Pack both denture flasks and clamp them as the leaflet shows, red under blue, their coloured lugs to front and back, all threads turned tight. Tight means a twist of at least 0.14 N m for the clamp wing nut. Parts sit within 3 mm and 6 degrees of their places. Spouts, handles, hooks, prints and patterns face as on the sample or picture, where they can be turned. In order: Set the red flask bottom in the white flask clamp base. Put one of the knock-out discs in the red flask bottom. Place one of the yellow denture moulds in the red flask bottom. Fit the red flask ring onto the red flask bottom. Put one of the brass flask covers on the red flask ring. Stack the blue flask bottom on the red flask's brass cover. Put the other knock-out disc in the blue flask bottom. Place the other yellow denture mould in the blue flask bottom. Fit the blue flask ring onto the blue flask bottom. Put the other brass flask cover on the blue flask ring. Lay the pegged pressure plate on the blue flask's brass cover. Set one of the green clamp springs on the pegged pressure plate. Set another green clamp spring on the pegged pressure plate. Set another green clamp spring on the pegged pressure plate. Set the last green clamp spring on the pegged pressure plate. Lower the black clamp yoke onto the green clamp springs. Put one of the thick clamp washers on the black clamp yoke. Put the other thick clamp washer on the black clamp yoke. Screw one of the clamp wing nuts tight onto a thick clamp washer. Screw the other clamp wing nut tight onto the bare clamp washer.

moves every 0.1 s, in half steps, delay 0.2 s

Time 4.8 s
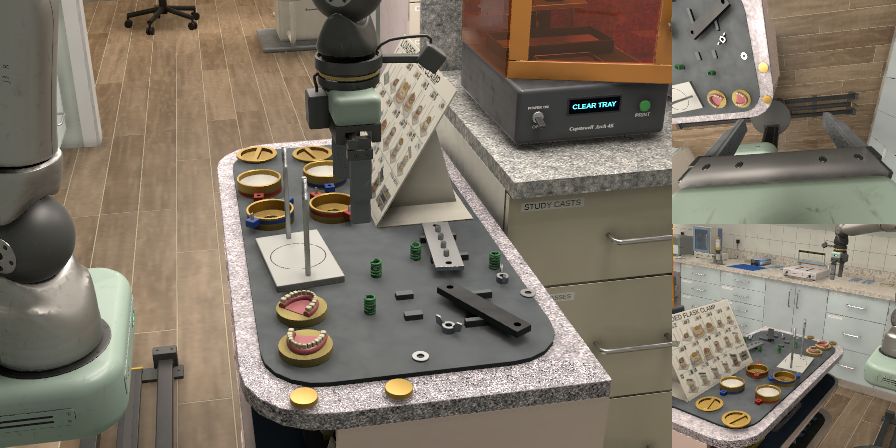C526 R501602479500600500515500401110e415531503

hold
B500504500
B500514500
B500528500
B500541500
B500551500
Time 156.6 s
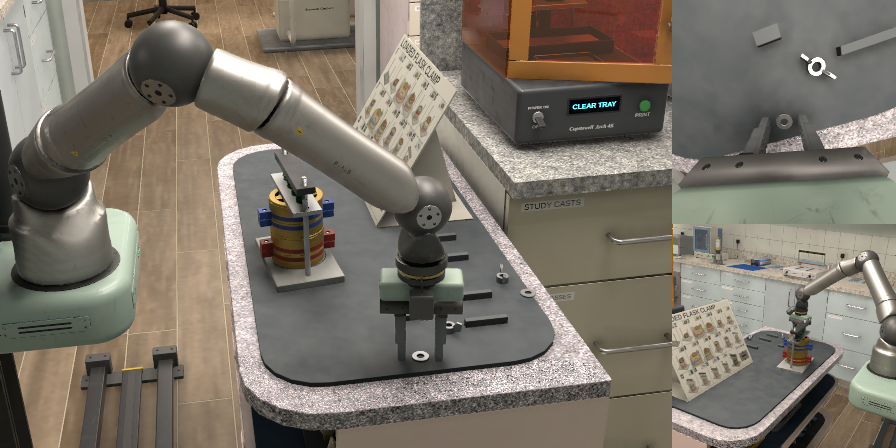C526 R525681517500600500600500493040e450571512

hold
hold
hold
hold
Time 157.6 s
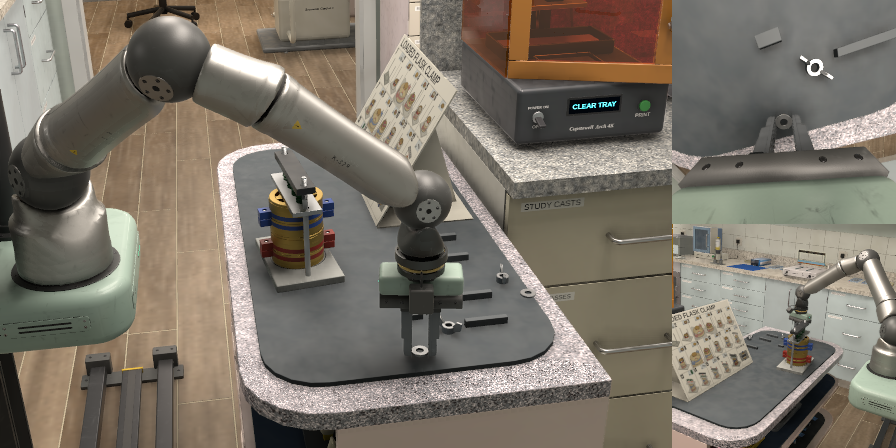C526 R524677518500600500600499493023e447567513

R456442562e459446526
R453442564e457444536
R451442566
R451442566
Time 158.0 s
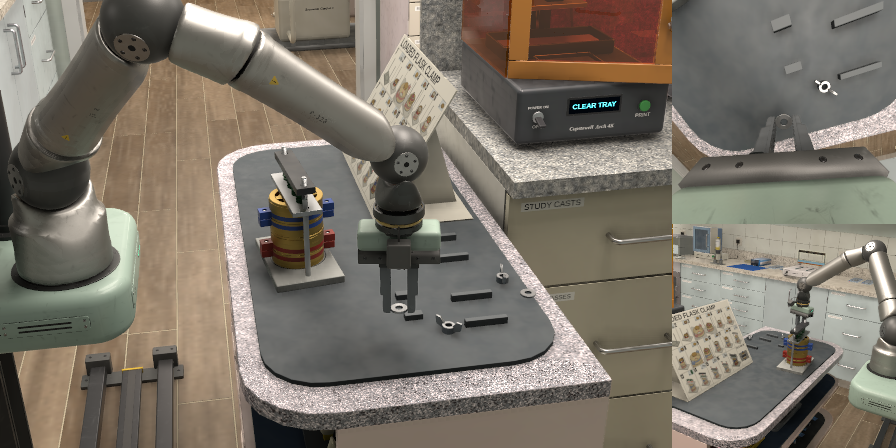C526 R515663530501600499600499493023e438555520

R453442566
R453442568
R453442566
R451442566
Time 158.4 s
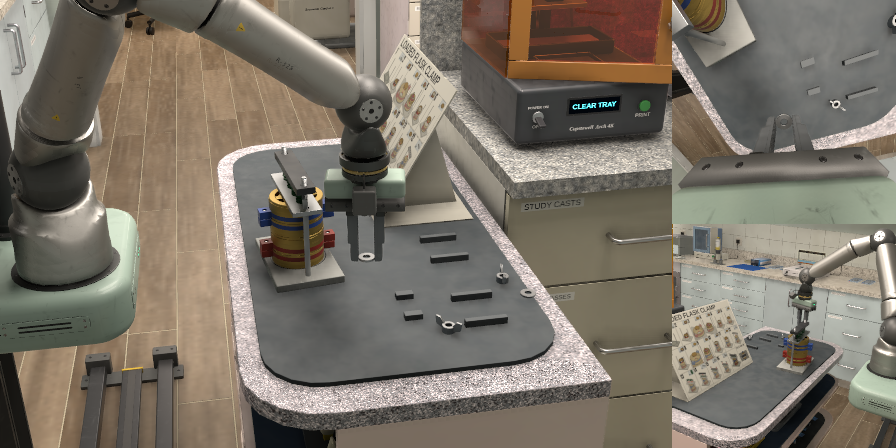C526 R505651545501600499600499493023e427543531

R451442566
R453444566
R453448566
R458462560
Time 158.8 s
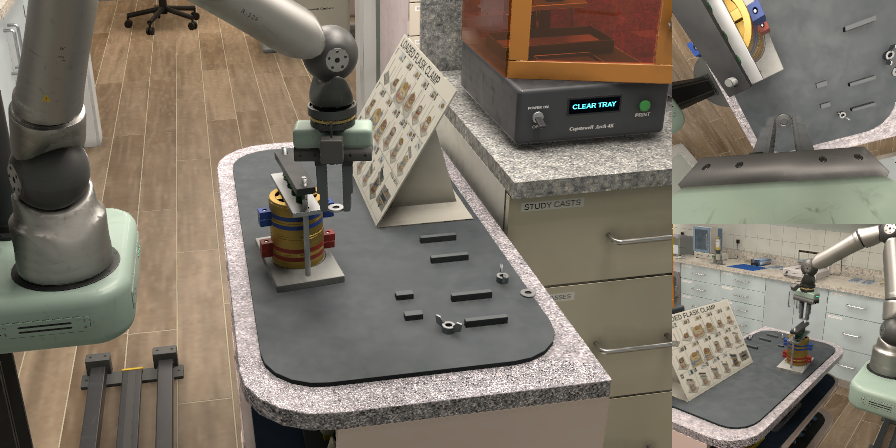C526 R494637560501600499600499493023e414535545

R464480551
R479500531
R489514514
R498514504
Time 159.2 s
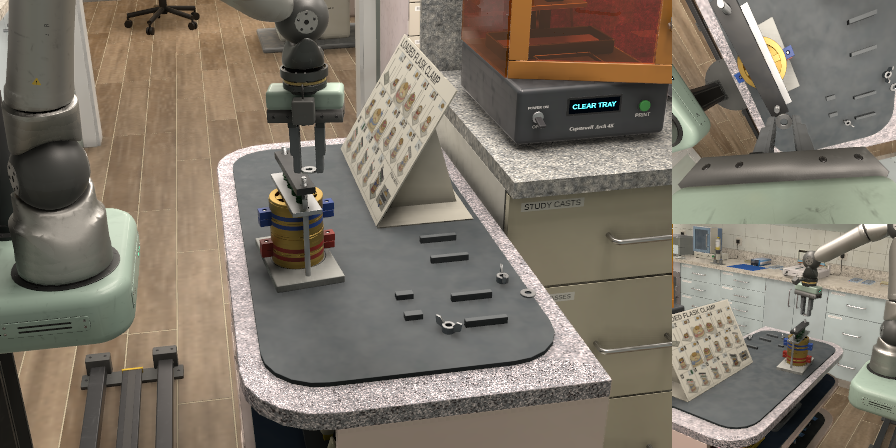C526 R485631572501600499600499493023e405531556

hold
hold
hold
hold
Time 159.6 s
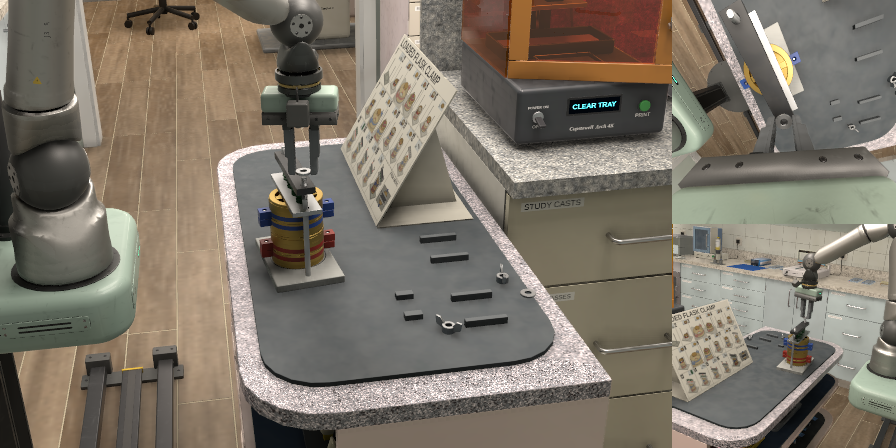C526 R484633573500600500600500493023e406531556

R500502498
R500506498
R500508498
R500508498e507502486
R500508500
R500510500
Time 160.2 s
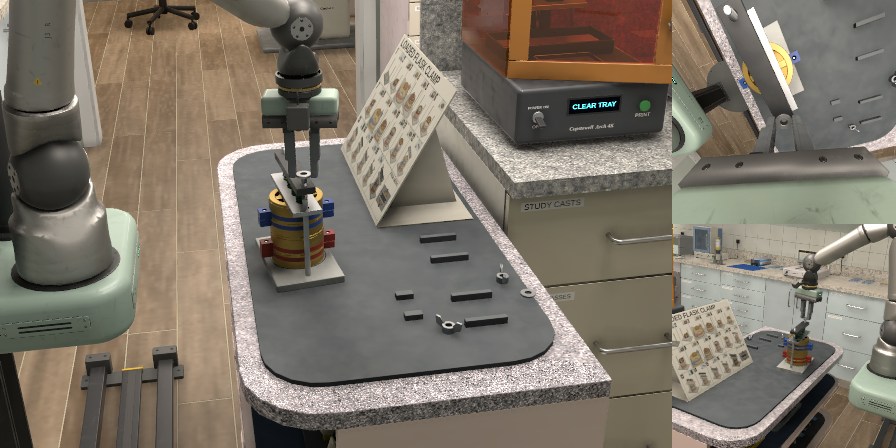C526 R484634573500600499600500493023e407532554

R500510500
R500510500
R500508500
R500508500
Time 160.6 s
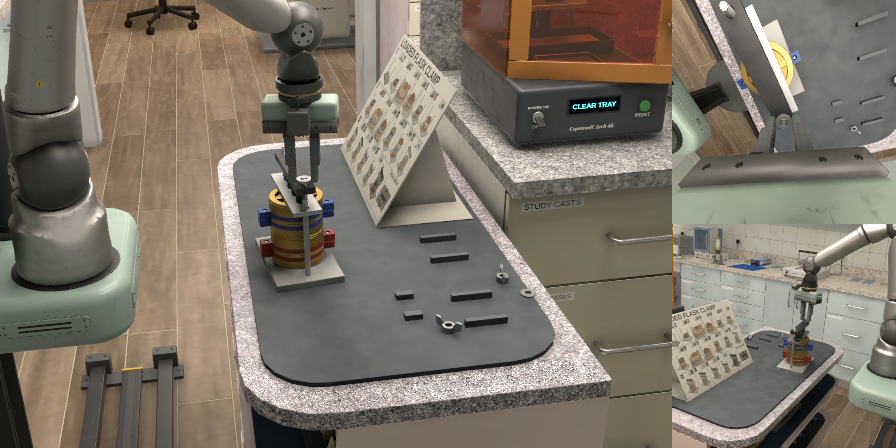C526 R484636573500600500600500493023e409532552

R500508500
hold
hold
R500500500500500500510
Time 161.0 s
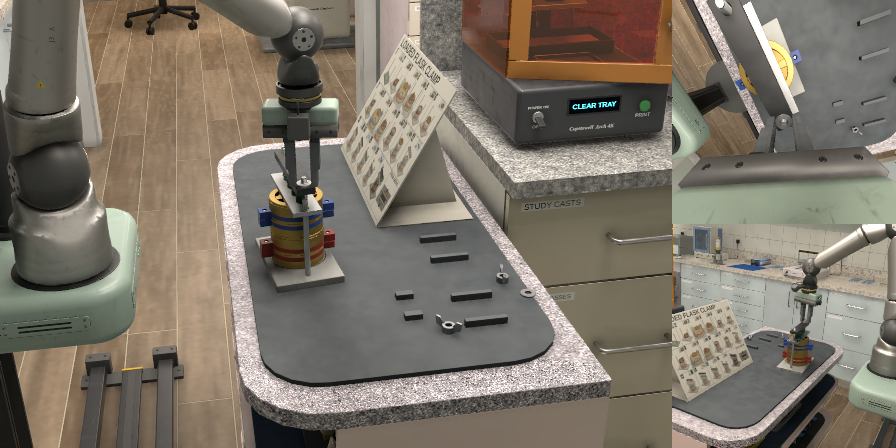C526 R484638573500600500600500493023e409532551

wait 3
R500500500
hold
hold
R500484500
R504470500
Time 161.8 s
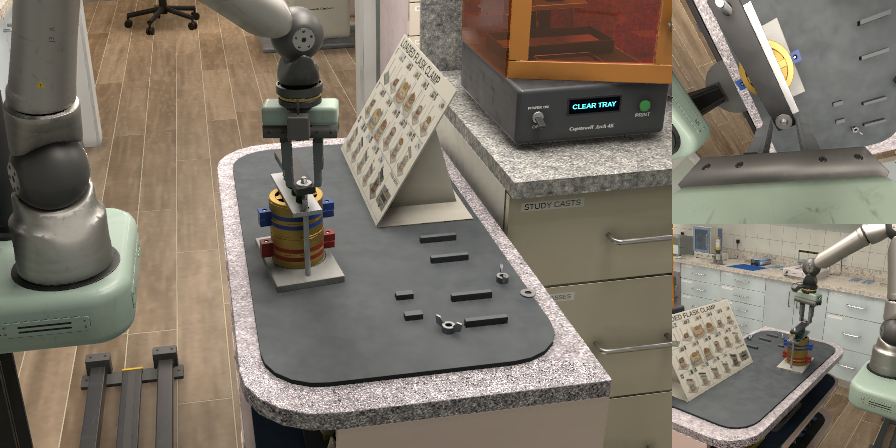C526 R484638573500600500600500493033e409532551

R518468497
R538474491
R564494488502502500500
R585514487
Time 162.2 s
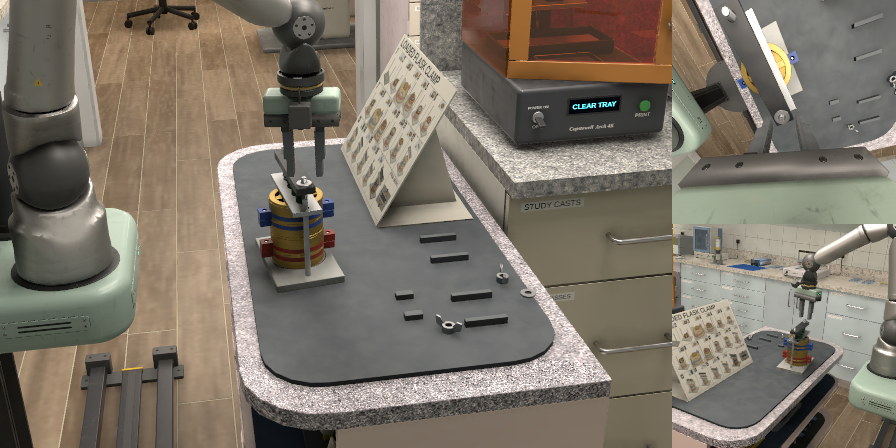C526 R487632572500600499600500493033e410533551

R593532484
R593540486
R593542486498502500500
R593542486498502500503
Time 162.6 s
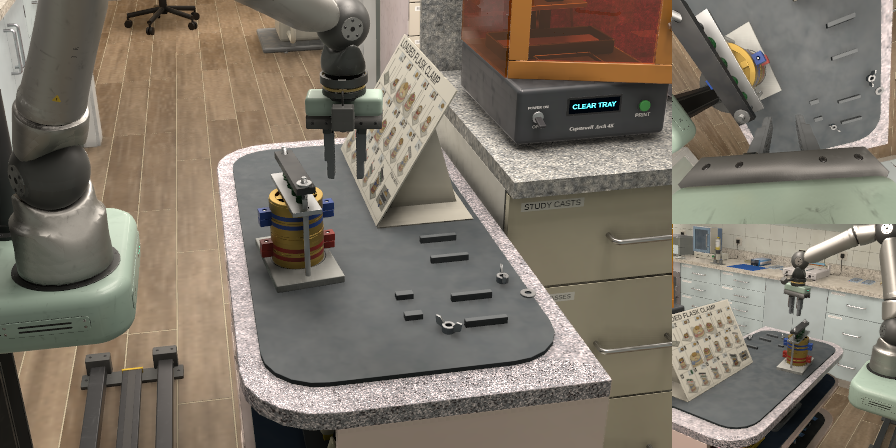C526 R505636569500600500600500492033e431542538

R593542486500502498500
R593542484e579566485
R593542484
R593542486500502498503
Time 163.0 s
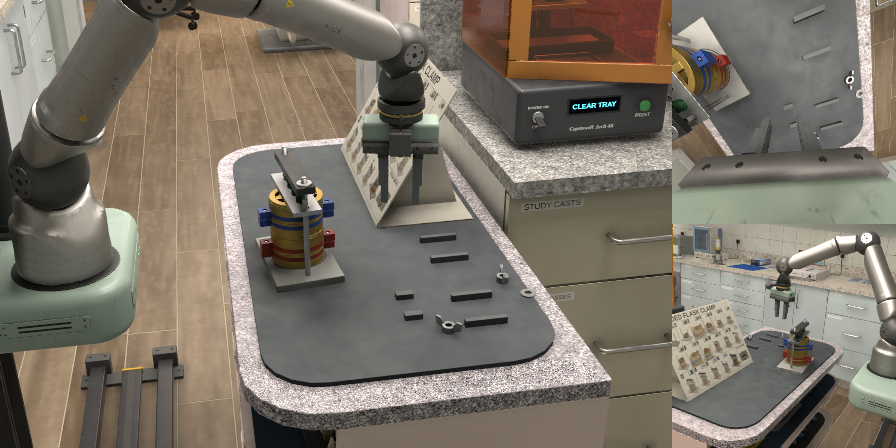C526 R526645566500600500600500491036e450556535

R593542486
R593542484
R593540484
R593540486
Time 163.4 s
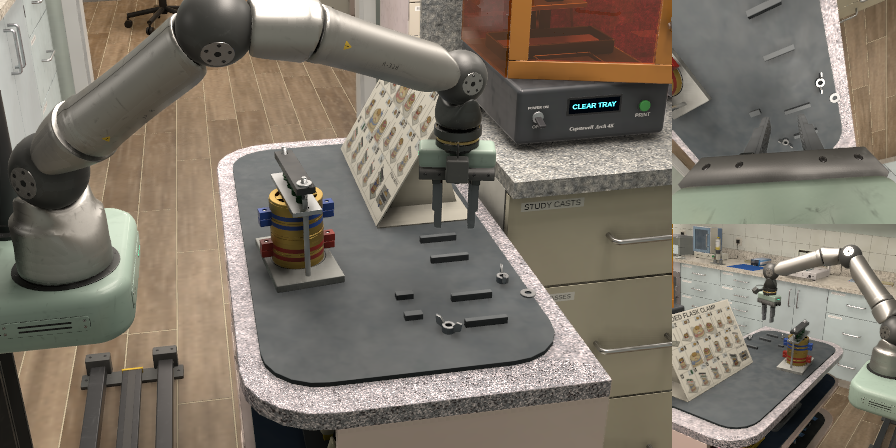C526 R547655563500600500600500490039e466573537

R587542485500502498500
R577544487
R550538492
R524528497
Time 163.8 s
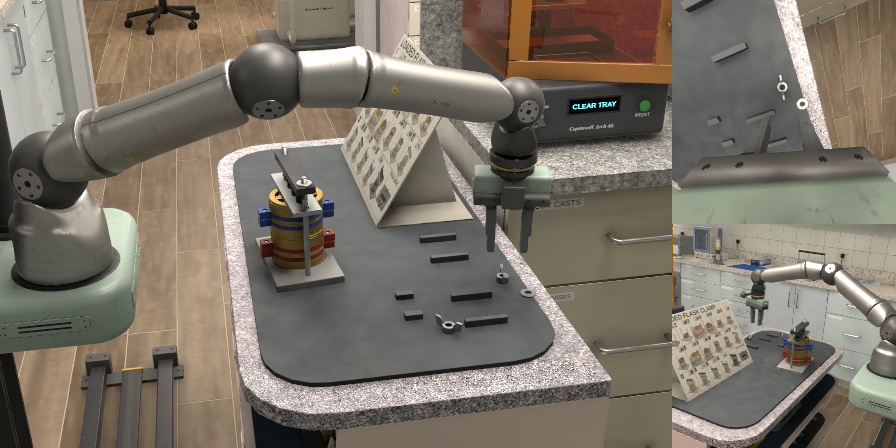C526 R566664560499600500599501489039e479595546

R508512496
R504504500
hold
hold
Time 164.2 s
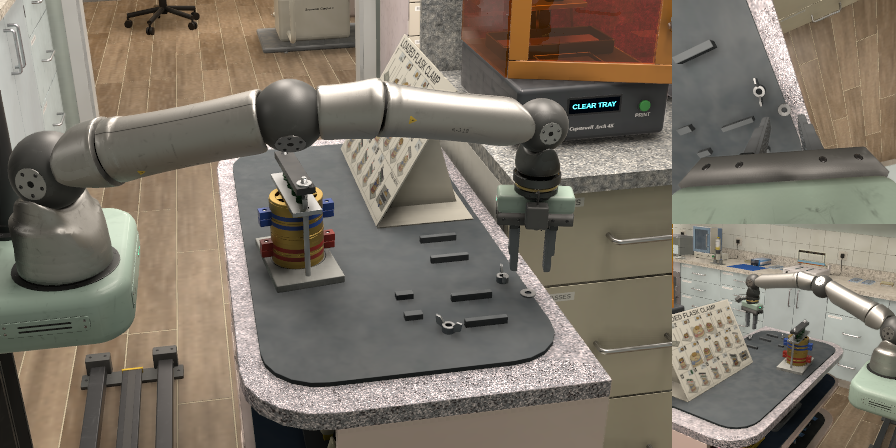C526 R571670559500600500599500489039e481601548

hold
R500510500
R500524500
R502538500
R502544500
